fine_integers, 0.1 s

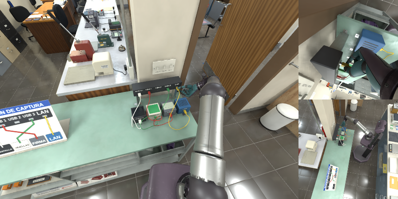R 696 45 1023, 0 100 -3, -3 -3 -100, 0, tips 16 37 124, 16 58 125, 7 45 63, -10 44 55, -22 42 51. Base. Camera 19 165 1685, 63 10 -77, 16 -99 0
69644,4457,102303,-15986,203,265,0,1555,3652,12393,1588,5774,12493,677,4472,6276,-1049,4360,5541,-2185,4202,5069,0,0,0

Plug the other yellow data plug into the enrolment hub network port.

69950,4656,102445,-15979,194,247,0,2107,6930,10788,2307,2490,10696,673,4472,6288,-1068,4371,5503,-2127,4199,5101,9,9,2
